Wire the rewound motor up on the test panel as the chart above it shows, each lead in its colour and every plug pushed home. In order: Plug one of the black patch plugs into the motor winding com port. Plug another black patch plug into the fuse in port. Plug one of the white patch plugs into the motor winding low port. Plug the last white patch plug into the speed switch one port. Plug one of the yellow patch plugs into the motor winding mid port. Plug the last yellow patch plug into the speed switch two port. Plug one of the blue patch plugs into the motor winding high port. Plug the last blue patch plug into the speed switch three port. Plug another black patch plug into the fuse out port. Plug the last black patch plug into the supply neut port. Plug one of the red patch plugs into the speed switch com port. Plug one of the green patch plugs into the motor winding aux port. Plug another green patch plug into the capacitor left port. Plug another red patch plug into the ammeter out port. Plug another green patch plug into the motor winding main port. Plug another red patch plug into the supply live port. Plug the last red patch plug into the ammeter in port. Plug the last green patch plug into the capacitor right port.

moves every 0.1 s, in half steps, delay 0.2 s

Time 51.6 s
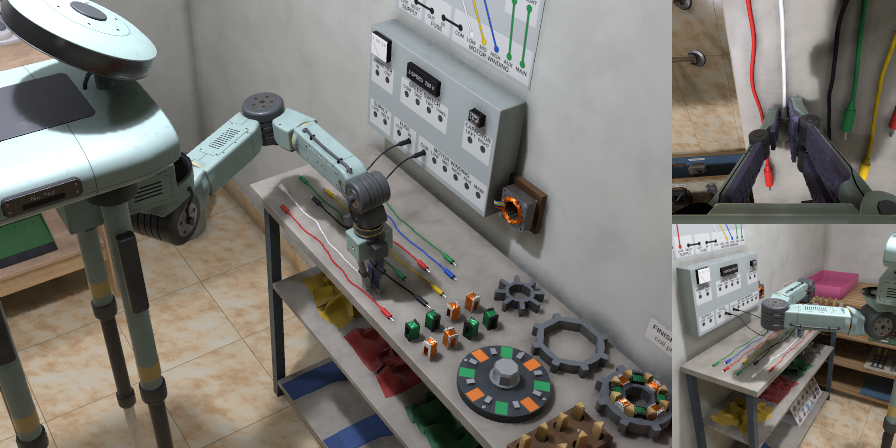C538 R519804580506600504585492552010e460745649

R508472499498494500500
R522460499498482498500
R535458503500470498500
R544454511500458498500
R546456525497450496500e507468491
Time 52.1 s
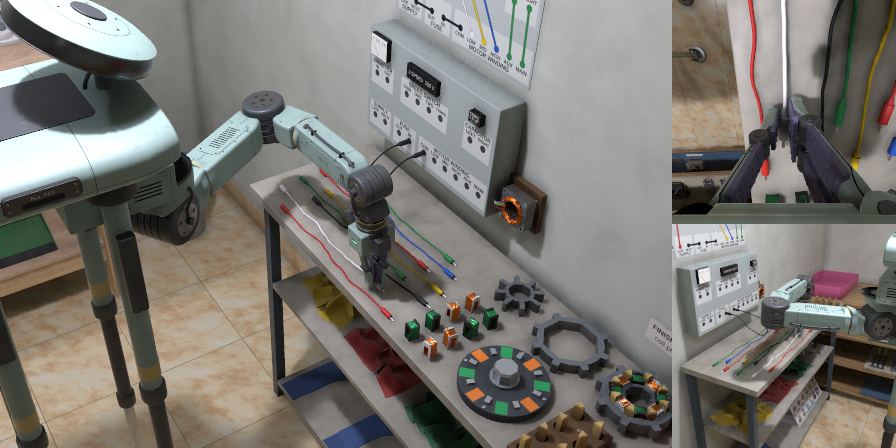C538 R521800580507600503582493556010e461744649

R541458540497448494500
R531458556497446494500
R522462565497446496500
R518462574497446496500
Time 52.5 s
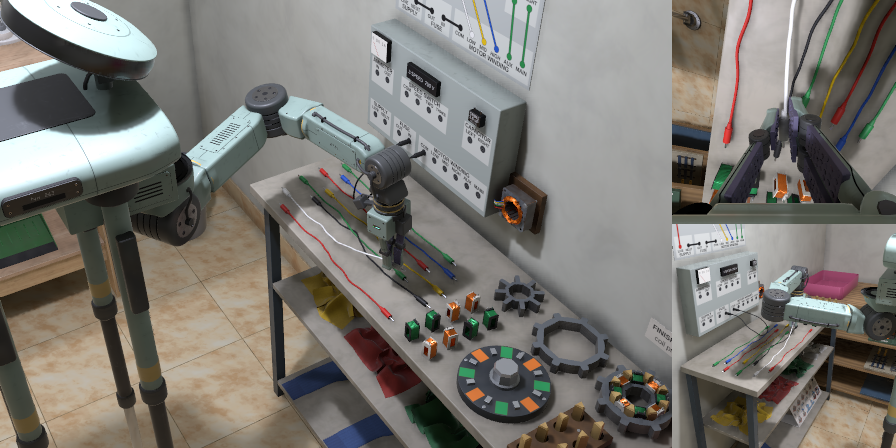C538 R530790585507600504559492580010e463738647

R514464579497448494500e468480513
R513464581497446494500e464478514
R514464579497448494500e469480511
R514466577497448494500e475484508
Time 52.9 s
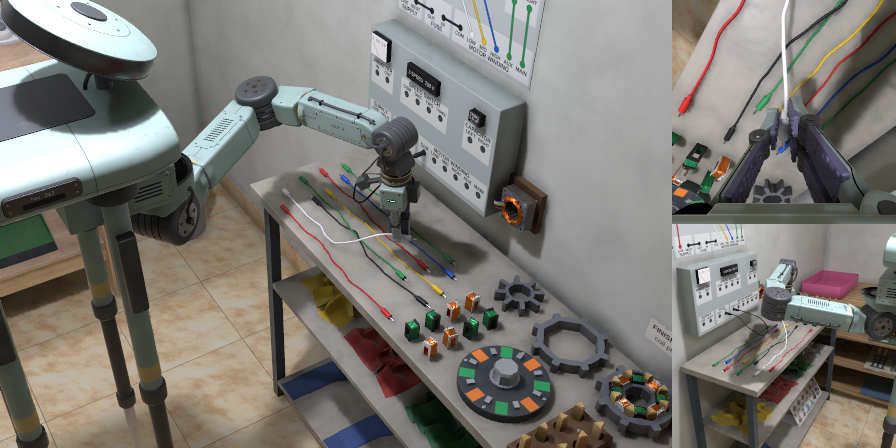C538 R534783599508600505525493597010e457735649

R515464581497446494500e479482505
R514466579497448494500e481486505
R516466578495450497500e484484502
R516466576495450497500e490482500
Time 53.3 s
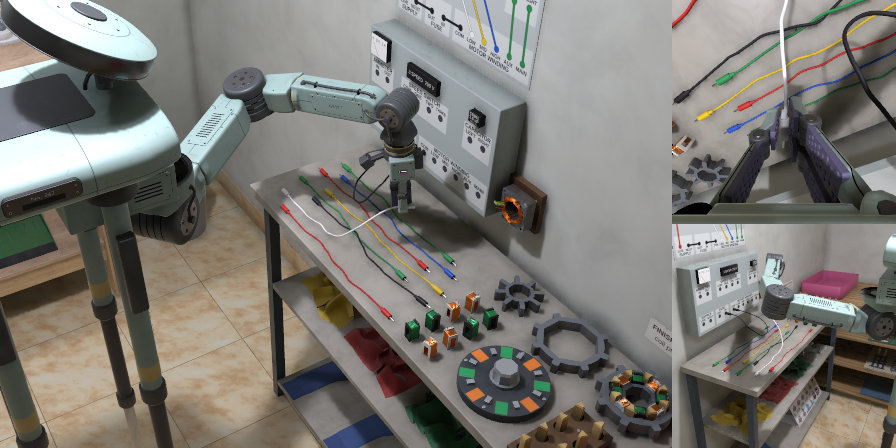C538 R537775616510599506487495599010e451731651

R516470566497458496500
R519476556497468496500
R520486539500480498500
R520494523500490500500
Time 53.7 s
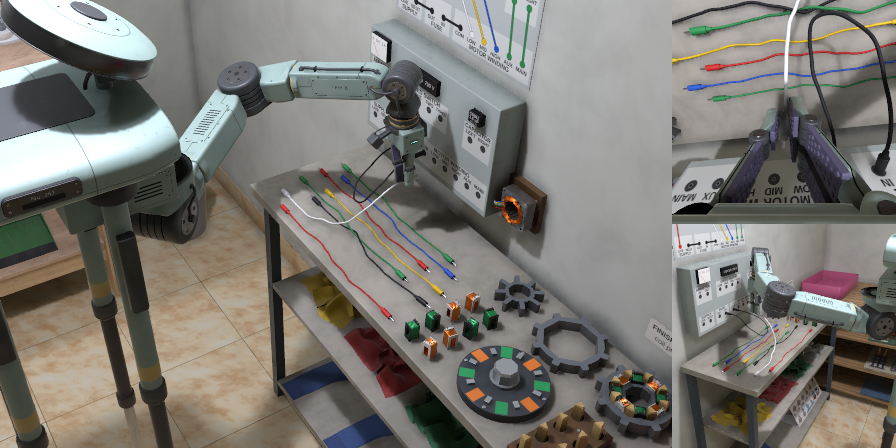C538 R540769631510599506455499589010e449728651

R514498512
hold
hold
hold
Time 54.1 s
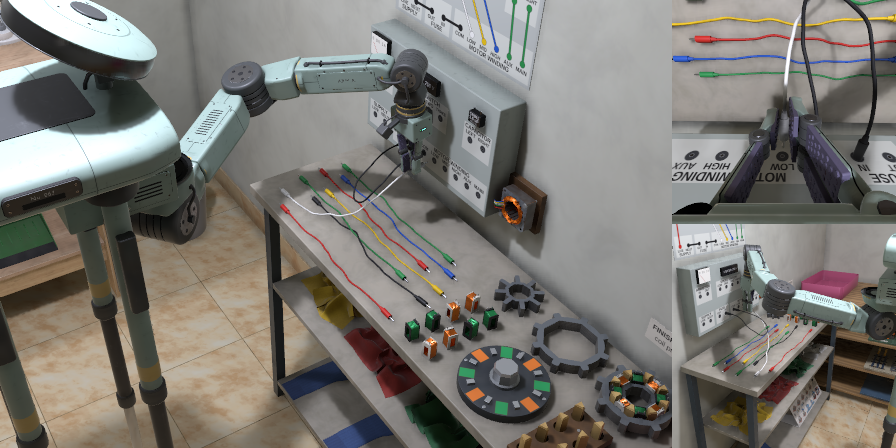C538 R544766637510599506446500584010e451728650

hold
R509502503500498500500
R517502505500496500500
R521502507
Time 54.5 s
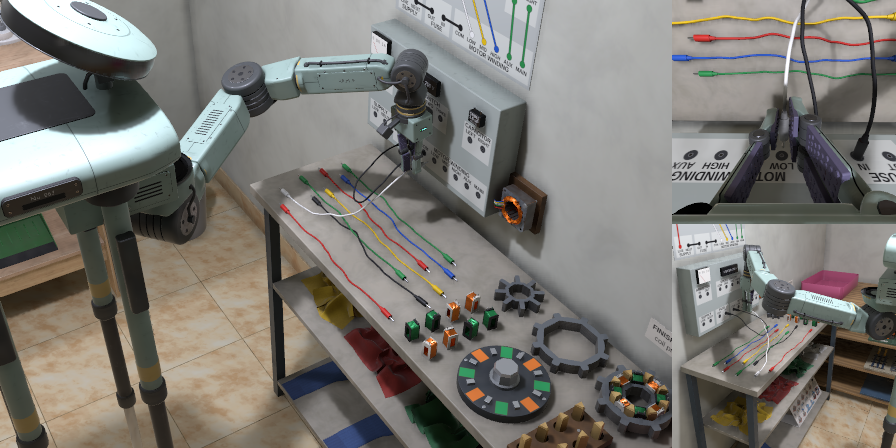C538 R544767637510599507446500584010e451728650

R519500507500500498500
R513496508503500493500
R509494507508500487500e486490504
R511494506511500482500
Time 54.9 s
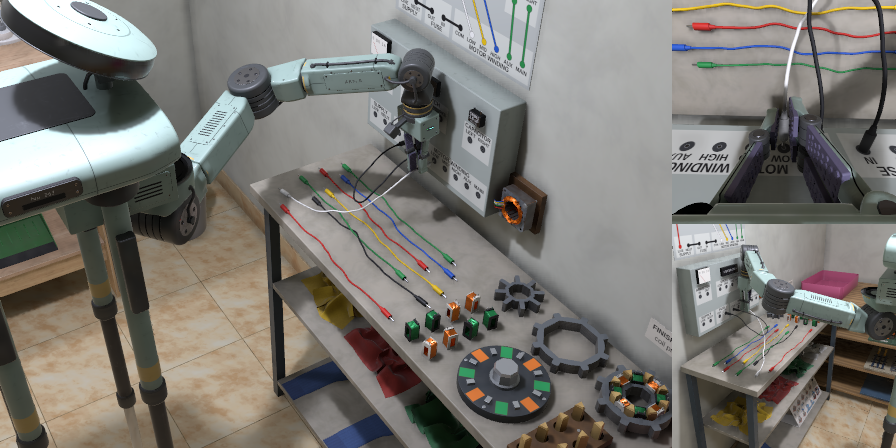C538 R548767638511599506445501584010e454728649

R513494508511500480500
R518496511510500484500
R522498513506500489500
R520498511
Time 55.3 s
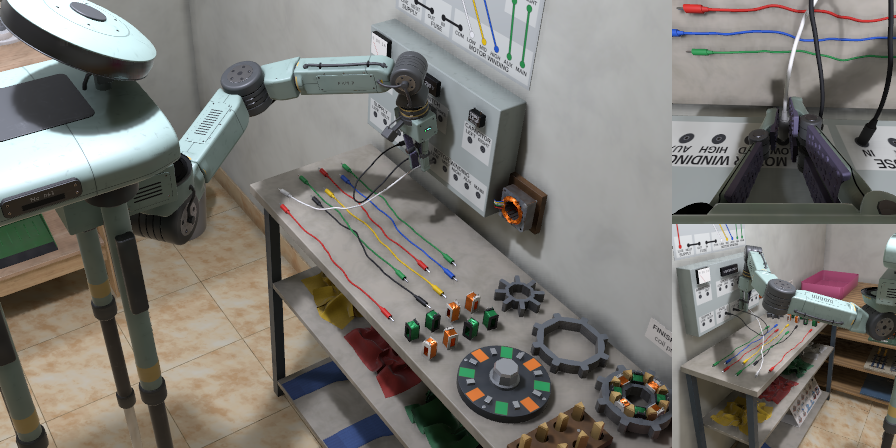C538 R549766640521597513445500583011e450727650

hold
R507498503
R500500500
R500500498
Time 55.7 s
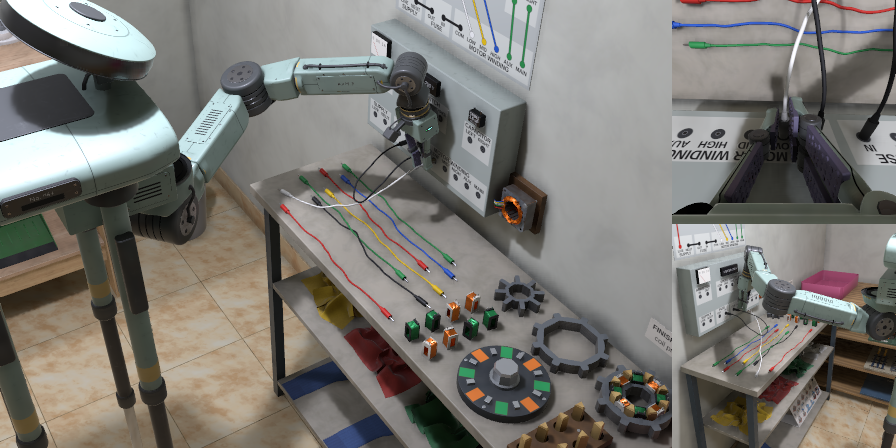C538 R550766640521597514445500583010e451727650

hold
hold
R500498500500502500510
R500498500500502500508
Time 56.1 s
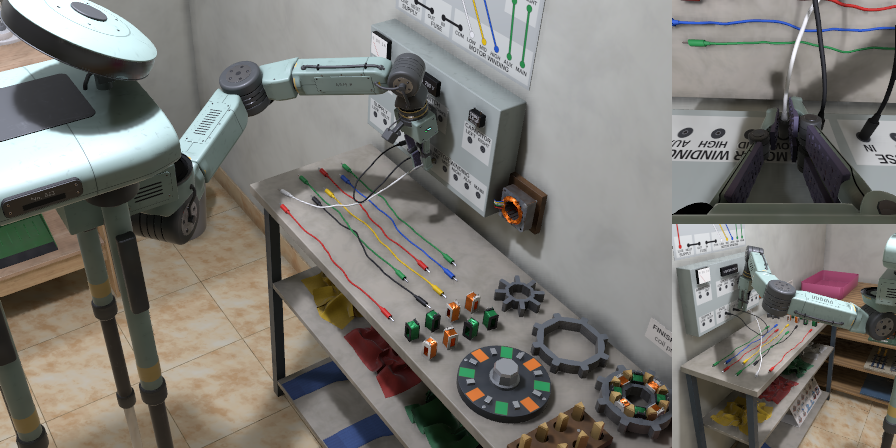C538 R550766640523596515445501583010e450728651

hold
hold
R498492498500498500505
R493478497
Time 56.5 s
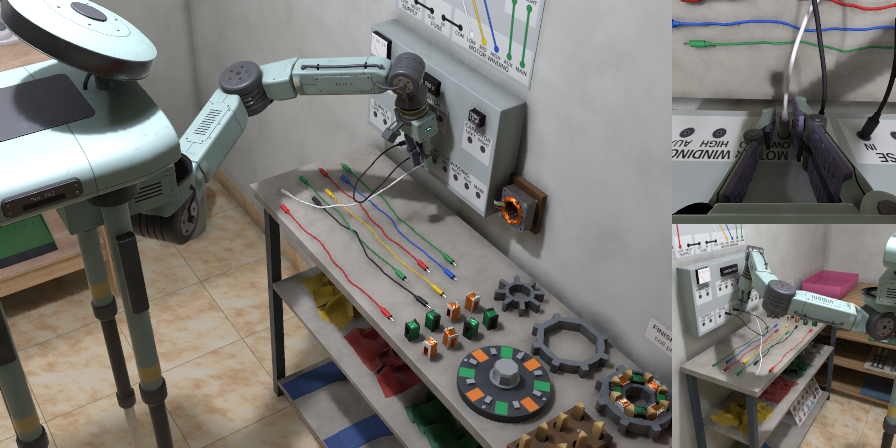C538 R550766640523596514445501584019e450728651

R479464497498492498500
R462454502495480497500e466474505
R439452510491466495517e447470510
R422460518487454496500e431476515
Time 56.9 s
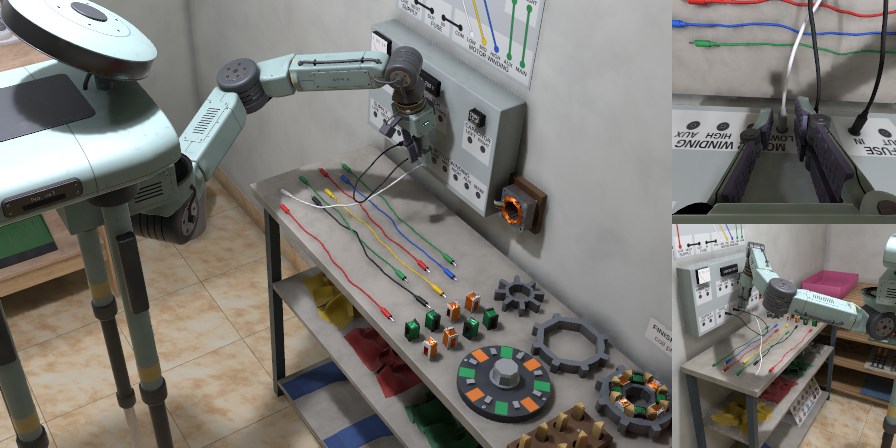C538 R546760640524596515440503580024e446724651

R411474524485448496500e420488519
R405488527485446496500e414496518
R403502527485446496500e409502516
R400510532485444496500e405508513
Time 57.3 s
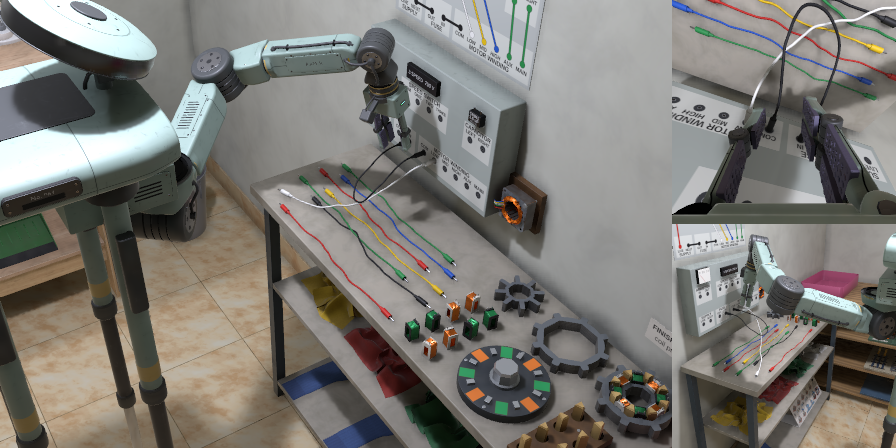C538 R531754643522596514420510558041e435721654

R406518531486446498500e410508508
R408528531484446500500
R412538530484446500500
R418550529486446500500
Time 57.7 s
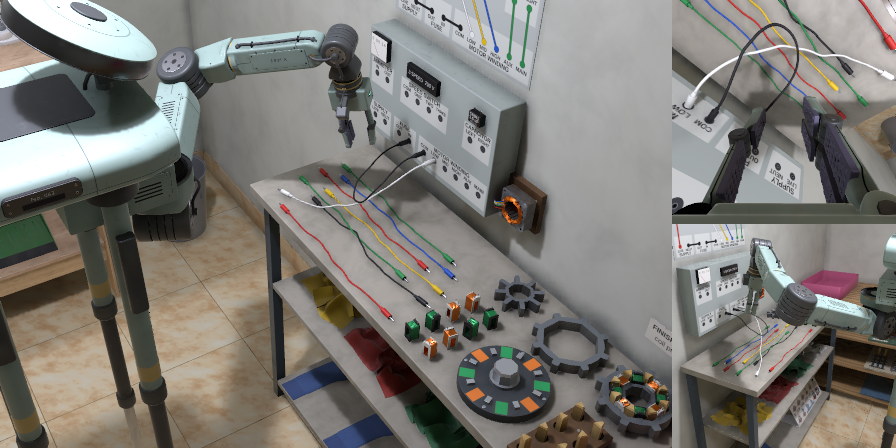C538 R511756649520597513404517522041e416722656

R423562526486444502500
R427572524486444504500e434524494
R428576521489446506500e436522492
R432576521491446505500e440526491
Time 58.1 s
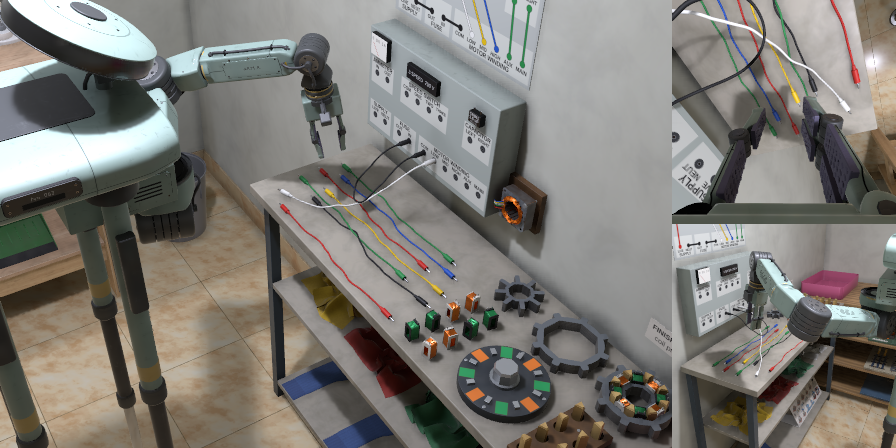C538 R495767655516598510403517482041e400728656

R434576520490446504500e444528489
R434578520490446504500e445526486
R440570517493454505500
R452558514495462505500
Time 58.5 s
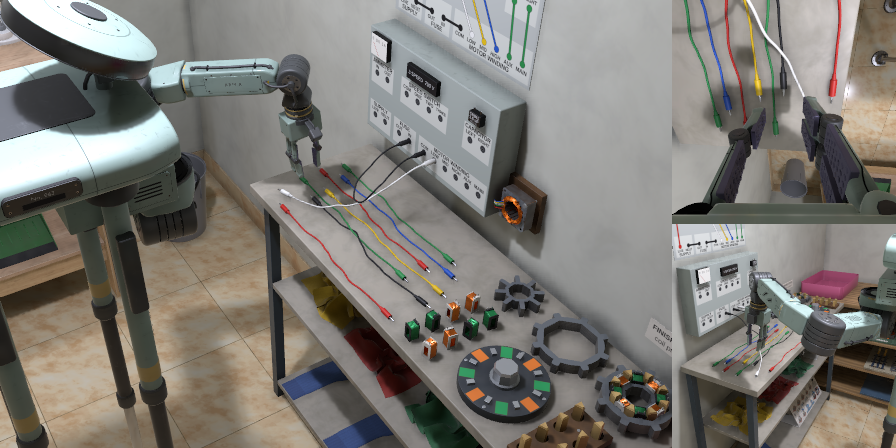C538 R481783659510599507417512446041e387733654

R465544510496470503500
R477532508496480503500
R488520504498490502500
hold
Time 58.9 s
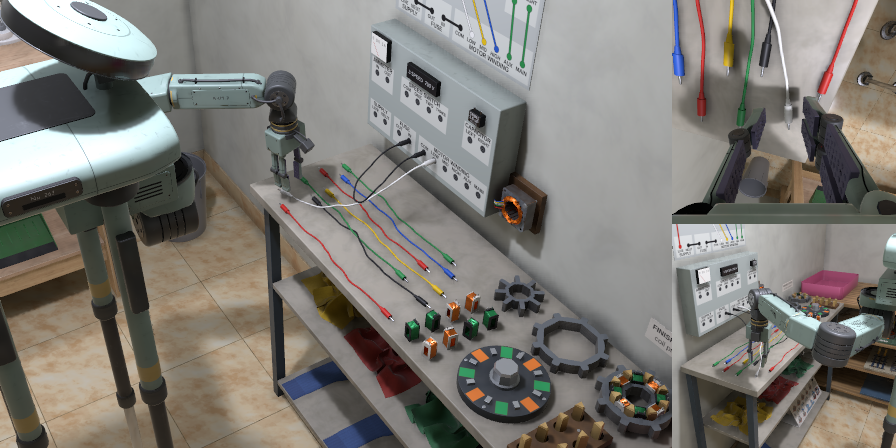C538 R471795661505600505434507425041e378739652

R498502500
hold
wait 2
R503514495500498500479
R505528493
